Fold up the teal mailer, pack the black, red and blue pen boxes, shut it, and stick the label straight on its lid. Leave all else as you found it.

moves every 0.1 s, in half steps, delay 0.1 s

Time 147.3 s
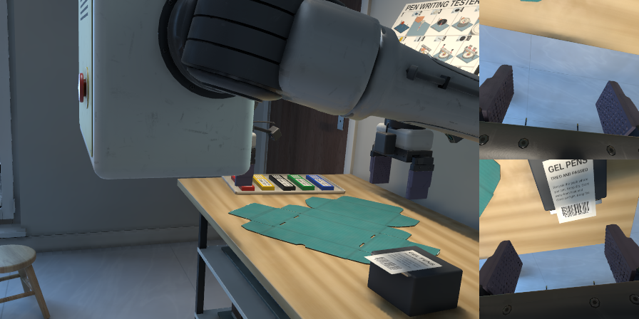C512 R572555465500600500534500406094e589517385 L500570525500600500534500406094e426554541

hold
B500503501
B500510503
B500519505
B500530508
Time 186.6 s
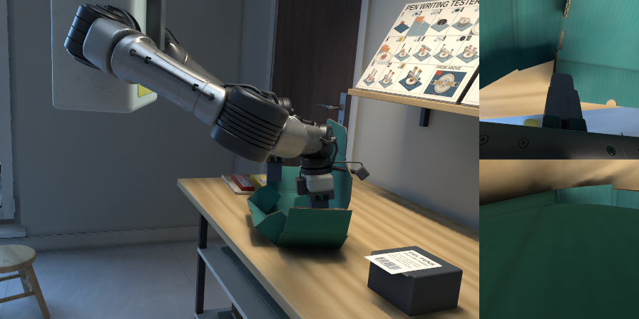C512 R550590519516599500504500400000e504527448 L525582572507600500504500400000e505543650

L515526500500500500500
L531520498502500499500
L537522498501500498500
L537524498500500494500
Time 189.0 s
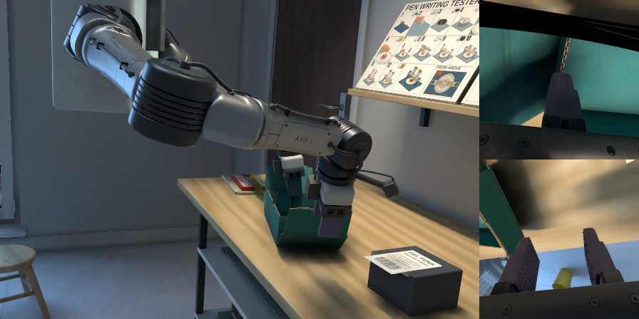C512 R544577476499594535504535406056e476517418 L541590572519598501503500400000e505545649

hold
hold
R498500499
R495500497
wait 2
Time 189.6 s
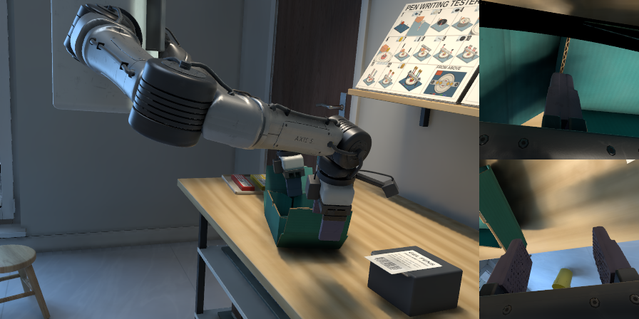C512 R544577476499594534504534406070e476517418 L541590572519598501503500400000e505545649

hold
R503530510500498500500 L496512499500500494500
R507560517500496500500 L496512499501500487500
R508578523 L494512500501500489500
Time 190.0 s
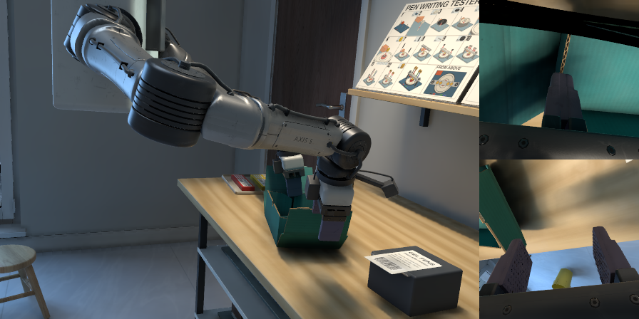C512 R544579476499594534504534406070e477518418 L542590572521598501503500400000e505545649

R510570520500496500500
R506544513
hold
hold
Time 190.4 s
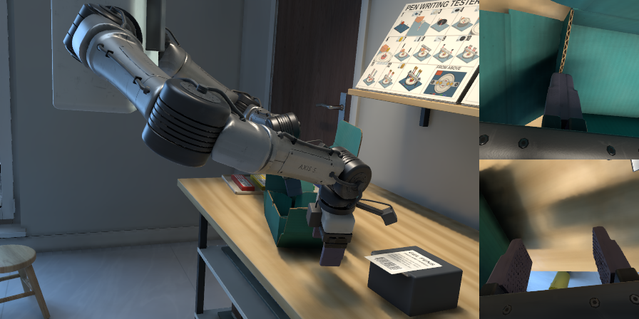C512 R546592481497594534507535406070e481525423 L542590572526597501503500400000e504545649

hold
hold
hold
R494476537
R492454575e525488514
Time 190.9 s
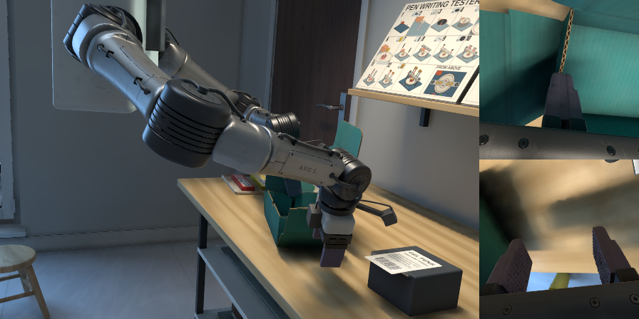C512 R546592481498594534506534406070e481525423 L542590572526597501503500400000e504545649

R492450590e533486520
R490464577
R491476571
R493486571
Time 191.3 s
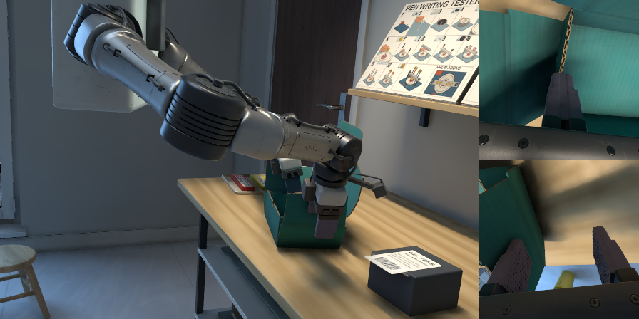C512 R545583497498594534506534406070e486523427 L542590572526597501503500400000e504545649

R492500569
R492514562
R493526550
R494532537500500500462
